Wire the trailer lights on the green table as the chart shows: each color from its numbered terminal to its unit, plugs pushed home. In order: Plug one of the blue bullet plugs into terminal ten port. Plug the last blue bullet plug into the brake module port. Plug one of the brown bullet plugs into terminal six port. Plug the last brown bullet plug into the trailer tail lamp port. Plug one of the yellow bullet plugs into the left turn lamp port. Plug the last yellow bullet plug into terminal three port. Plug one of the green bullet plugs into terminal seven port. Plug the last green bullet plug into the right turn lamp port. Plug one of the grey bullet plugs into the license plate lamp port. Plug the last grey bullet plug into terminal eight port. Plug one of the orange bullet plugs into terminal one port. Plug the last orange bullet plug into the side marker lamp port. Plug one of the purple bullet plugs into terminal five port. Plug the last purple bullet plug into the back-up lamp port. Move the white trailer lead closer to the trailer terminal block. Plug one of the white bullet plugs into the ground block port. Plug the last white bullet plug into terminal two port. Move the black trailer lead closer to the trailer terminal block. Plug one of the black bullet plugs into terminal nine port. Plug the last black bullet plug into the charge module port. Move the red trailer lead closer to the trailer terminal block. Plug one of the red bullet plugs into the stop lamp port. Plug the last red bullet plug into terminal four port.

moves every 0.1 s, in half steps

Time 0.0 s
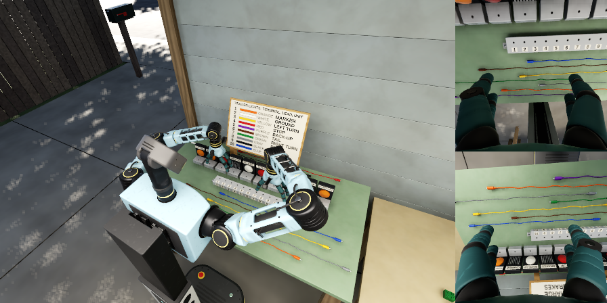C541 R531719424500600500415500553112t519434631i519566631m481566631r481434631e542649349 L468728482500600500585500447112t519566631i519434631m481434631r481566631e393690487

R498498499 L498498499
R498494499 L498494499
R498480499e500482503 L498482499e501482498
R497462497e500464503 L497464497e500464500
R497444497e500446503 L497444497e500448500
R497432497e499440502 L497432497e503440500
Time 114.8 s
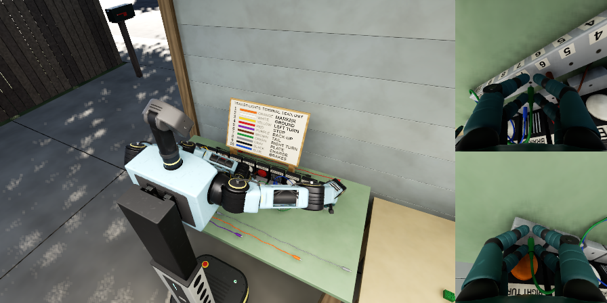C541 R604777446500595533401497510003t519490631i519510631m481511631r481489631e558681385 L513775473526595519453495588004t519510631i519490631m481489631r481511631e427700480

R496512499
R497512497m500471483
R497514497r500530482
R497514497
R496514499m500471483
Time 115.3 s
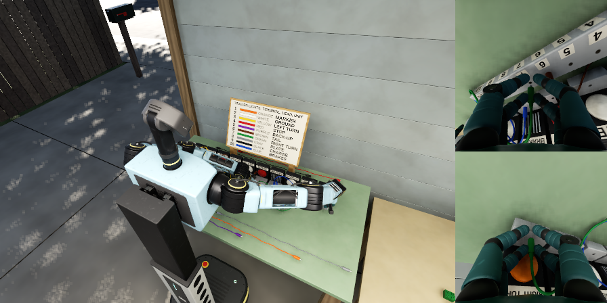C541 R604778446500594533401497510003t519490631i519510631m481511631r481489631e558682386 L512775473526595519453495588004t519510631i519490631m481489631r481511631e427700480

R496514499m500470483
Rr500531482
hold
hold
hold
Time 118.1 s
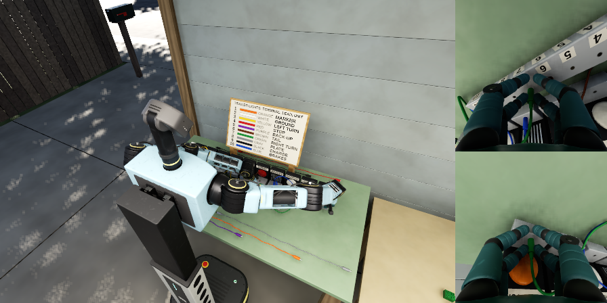C541 R604779446500594533401497510003t519490631i519510631m481511631r481489632e557683386 L513778473515598512454496589004t519510631i519490631m481489631r481511631e433700475

L494516501
Rr500535478 L496512502r500465477
hold
hold
hold
R496500499t500505500i500495500m500488495r500512495 L494502501t500495500i500505500m500512495r500489496
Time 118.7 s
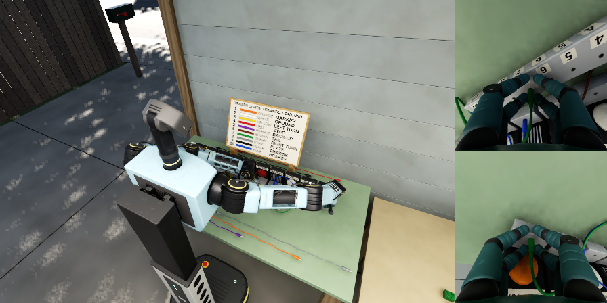C541 R604779446500594533401497510003t519490631i519510631m481511631r481489631e557683386 L513779473514598512454495589004t519510631i519490631m481489631r481511631e433700475

R496496499m500496498r500504498 L494496501m500504498r500497499
R496494499t500505500m500498499r500502499 Lt500495500i500505500m500502499r500499500
Rt500500499i500501500m500497499r500504499 L496496502499500502500t500506500i500493500m500498499r500503499
Rt500497499i500503499m500498499r500502499 Lt500511500i500489500m500495499r500506499
Rt500492499i500507499m500502499r500498499 Lm500495499r500507499
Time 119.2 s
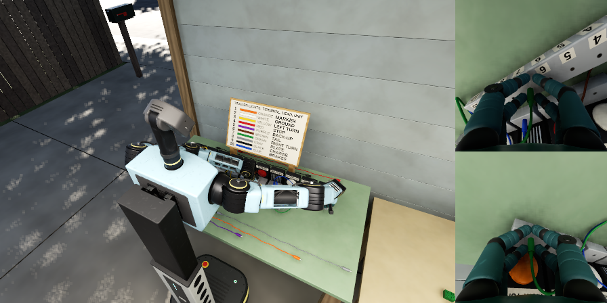C541 R604779446500595532401497509000t519493631i519508631m481513632r481487632e558682386 L513779473513598512454495589007t519512631i519489631m481485631r481514631e433700475

Rt500490500i500509500m500504499r500496499 L496498499m500495499
Rm500505499r500496499 Lm500498500r500505500
hold
Rm500502500 Lm500501501r500502500
Ri500501500 Lm500501500
R497492497 L496494499m500501500r500499500
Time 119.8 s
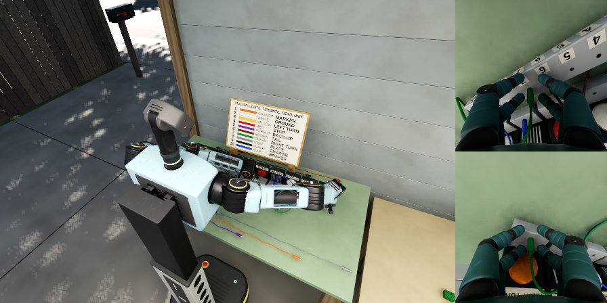C541 R604779446500595532401497509018t519483631i519517631m481518631r481483631e558682386 L512778473513598512454496589019t519518632i519482632m481482631r481520631e433700475

R496472492e506476489 L493476497
R496444486 L487452494
R494408479 L482422490r500499500
R491386472498498499500 L475402490
R487386469493494497500 L465392489501504506500r500499500
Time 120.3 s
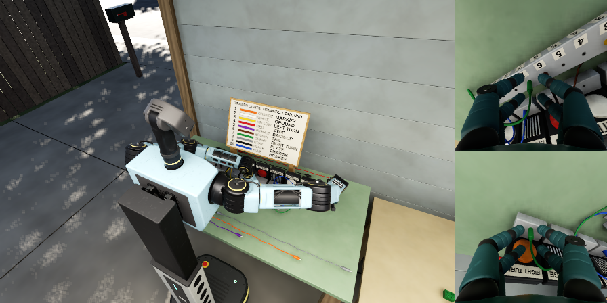C541 R604767443501595532400497509018t519483631i519517631m481518631r481483631e560672378 L510768472513598512454496588019t519518632i519482632m481482631r481519631e430697481

R481400469484488492500 L455398492500506513500
R477426474472484487500 L443420497500512523500
R476450478467480484500e498478490 L432444504499516530500
R474468481464478481500e500488503 L426464509498518537500
R473478483462476480500e502494510 L423476509498518537500
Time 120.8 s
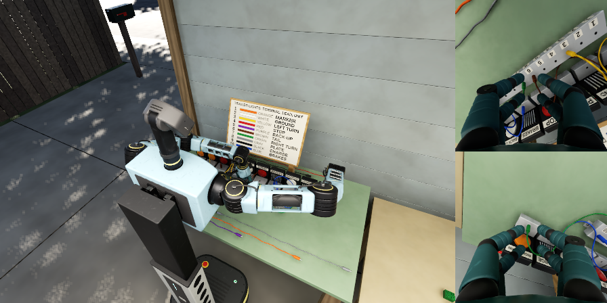C541 R600752438506599516400507498018t519483631i519517631m481518631r481483631e560665370 L499752472500599511462490592020t519518632i519482632m481482631r481518631e426690488

R471480484462476480500e501496514 L423482509498518540500
R471484484462476480500e504498524 L424486511498520540500
R471488484462476480500 L426488509498520540500
R472490487462478480500 L427492510498520540500e505474507
R472492487462478480500 L427494510500520538500e509466508
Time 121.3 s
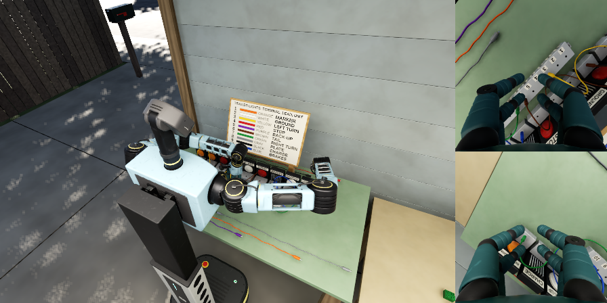C541 R595749434520598492404518478018t519483631i519517631m481518631r481483631e560664372 L483749474476596512479482596020t519518632i519482632m481482631r481518631e424687490

R470492489462478480500e501504534 L427494510500520538500e508460509
R469494488462476480500 L427494510500520538500e511460506
R469494488462476480500 L427496510498520540500e513462503
R470494489462476480500 L428496509498520540500e512464502
R470494489462478480500 L428496509500520538500e513466500
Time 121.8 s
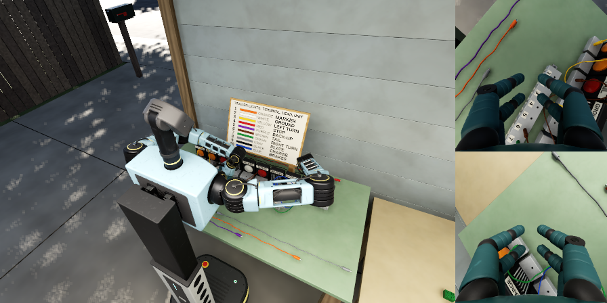C541 R590748431536589472412522457018t519483631i519517631m481518631r481483631e561664379 L469748476453587518498479598020t519518632i519482632m481482631r481518631e425679492

R469494490464478478500e497510544 L428496509500520538500e515470497
R468496489464478478500e496518540 L430498510500518538500e517466495
R466498488462476480500 L430498510500518538500e519470492
R467498486462476480500 L430498510500518538500e520472491
R466498488462476480500 L430498510500520538500e519478490
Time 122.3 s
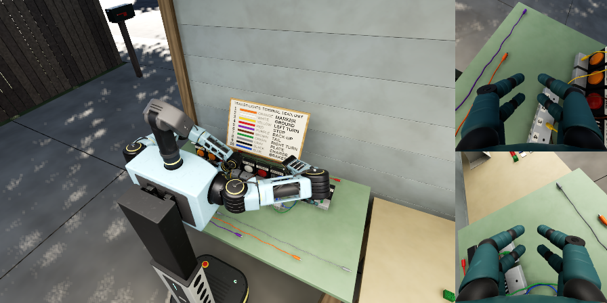C541 R584747429554573458424521438018t519483631i519517631m481518631r481483631e560666387 L454748479435572525517481597020t519518632i519482632m481482631r481518631e428672492

R466500488464478478500 L430500510500520538500e515490491
R464500487464478478500 L431502509500520538500e517492488
R464502484462478480500 L431504509500520538500e519494487
R463504483462478480500 L431504509500520538500e520498485
R461508478464478481500 L430506510500518538500
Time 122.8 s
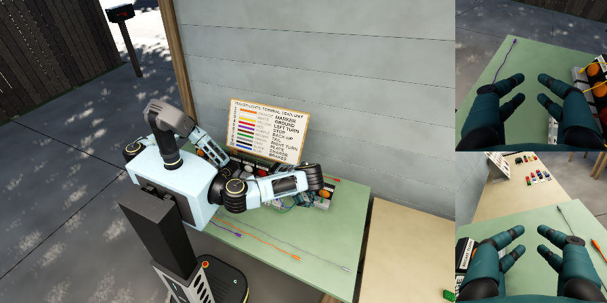C541 R578747426571552452439512422018t519483631i519517631m481518631r481483631e557669397 L440748481423552536535488593020t519518632i519482632m481482631r481518631e431670490

R457514473465478479500 L432510511500518538500
R455520466467478481500 L435516514499518536500
R452534451473484486500 L449532518499516530500
R454546439482490490500 L466544519500512523500
R460548439 L486552520
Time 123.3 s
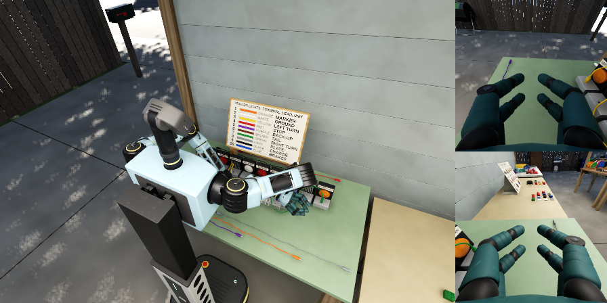C541 R570752418582532453451501413018t519483631i519517631m481518631r481483631e554676404 L428752485417533545547499588020t519518632i519482632m481482631r481518631e433676488

R469542449 L498546519501504506500e499546489
R480526468 L501532511
hold
hold
hold
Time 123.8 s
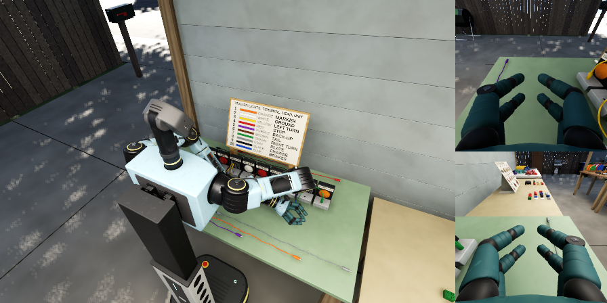C541 R566758412583531454451500413018t519483631i519517631m481518631r481483631e553681404 L428758487417531546549500587020t519518632i519482632m481482631r481518631e432682486

hold
hold
L497500500
hold
R500498500 L497502500
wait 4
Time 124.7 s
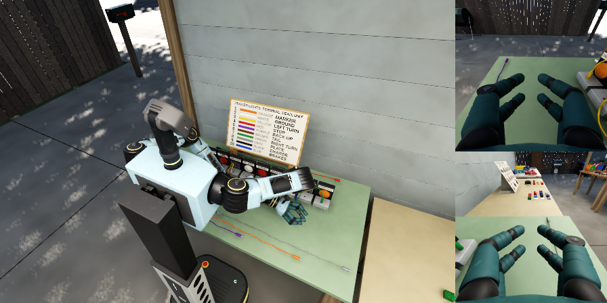C541 R566758412583531453451500413018t519483631i519517631m481518631r481483631e553681404 L429758487417531546549500587020t519518632i519482632m481482631r481518631e432682486

B499497500
B497489500
R497500497 L498498499 B494477501
B491465501
B488455501
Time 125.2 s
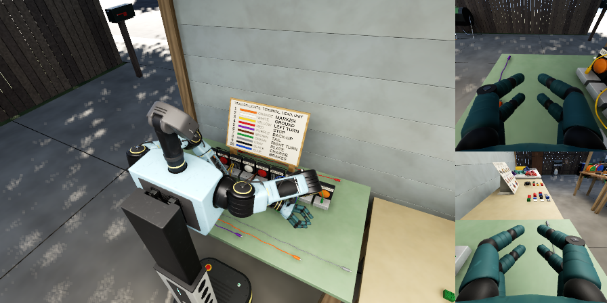C541 R573758405583531453451500413018t519483631i519517631m481518631r481483631e559681398 L435759480417531546549500587020t519518632i519482632m481482631r481518631e438682480

B486448501
B485443501
B484441501
B484442501
B485446502
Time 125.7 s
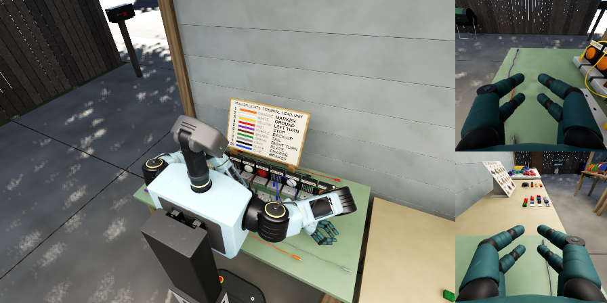C541 R595758384583531454451500413018t519483631i519517631m481518631r481483631e580681378 L457758459417531546548500588020t519518632i519482632m481482631r481518631e459682460

B488453501
B490462501
B493473501
B496486501
hold
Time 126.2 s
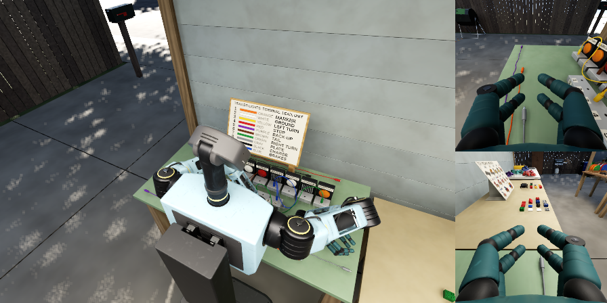C541 R606758374583531454452500412018t519483631i519517631m481518631r481483631e593681366 L468758448417531546548500588020t519518632i519482632m481482631r481518631e471682447

hold
hold
hold
hold
hold
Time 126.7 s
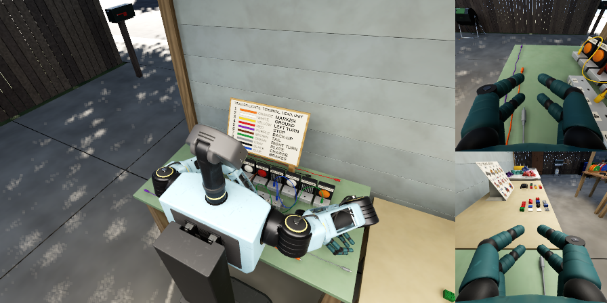C541 R606758374583531454452500412018t519483631i519517631m481518631r481483631e593681366 L468758448417531546548500588020t519518632i519482632m481482631r481518631e471682447

hold
hold
hold
hold
hold
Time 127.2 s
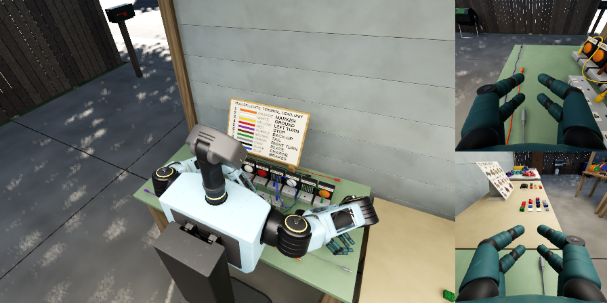C541 R606758374583531454452500412018t519483631i519517631m481518631r481483631e593681366 L467758448417531546548500588020t519518632i519482632m481482631r481518631e471682447

R499514492 L494520495500498500500
R498532483 L489544491500496500500
R499552473500502500500 L484576487500492500500
R498566468 L484592485500490500500e492582465
R501576464 L483598483498490499500e486590460
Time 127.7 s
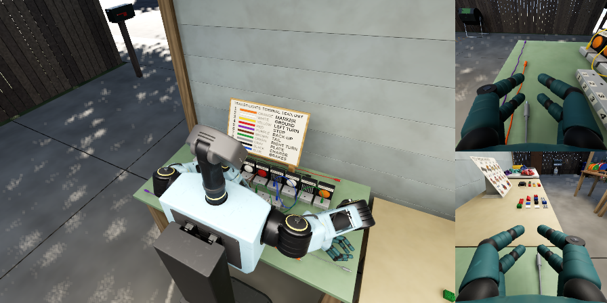C541 R606767370583531453451500413018t519483631i519517631m481518631r481483631e591685366 L466770446414530541544500590020t519518632i519482632m481482631r481518631e471690443

R501578464501502498500 L484594485500492497500e478590457
R500576469 L488578490500496497500e479576460
R497570475 L492562494e482562462
R497558485502500501500 L496542499e487544471
R498546493 L498528499e489530478
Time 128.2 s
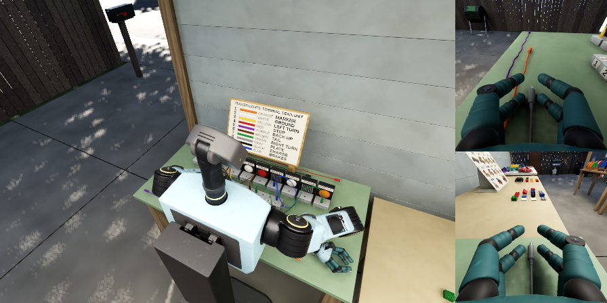C541 R606782365583530452450500413018t519483631i519517631m481518631r481483631e586696367 L464784445413531539541500591020t519518632i519482632m481482631r481518631e467706435

R498534499 L497516500
R497522500e490520497
R497512500
R497504500
Lr500499501
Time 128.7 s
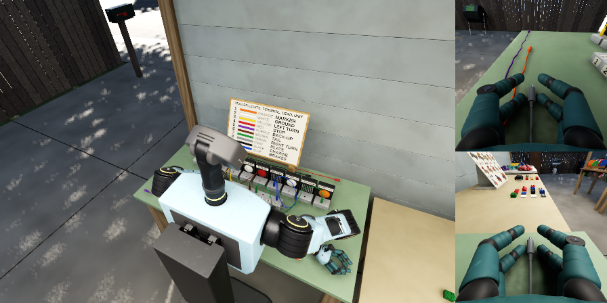C541 R606785364583530452450500413018t519483631i519517631m481518631r481482631e584700367 L464785445413531539541500591020t519518632i519482632m481483631r481518631e467708434

Rt500505500i500494500m500496500r500504500 Lt500494500i500506500m500504501r500496501
Lr500496500
Lt500494500i500506500m500505500r500495500
Rt500504500i500496500m500495500r500505500 Lt500496499i500505499m500506499r500493499
Rm500494500r500506500 Lm500507499
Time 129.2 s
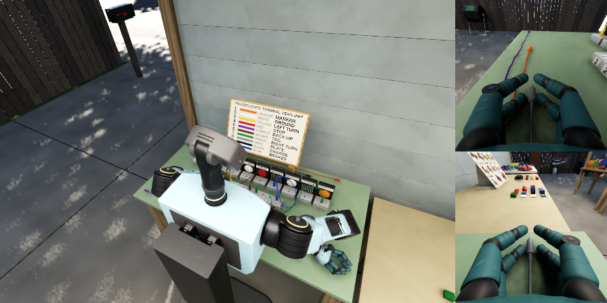C541 R606785364583530453450500413006t519488631i519511631m481517632r481484632e584700367 L464785444413531539541500591006t519511631i519489631m481483632r481516632e467708434

Lt500498499m500503499r500497499
R500504500i500498499m500497499r500503499 Lt500496498i500506497m500508497r500492497
Rt500504499i500494498m500491497r500508497 Lt500493497i500511495m500513495r500488495
Rt500501500i500500499m500493499r500504499 Lt500492497i500512495m500515494r500486494
Rt500499500i500501500m500492499r500505499
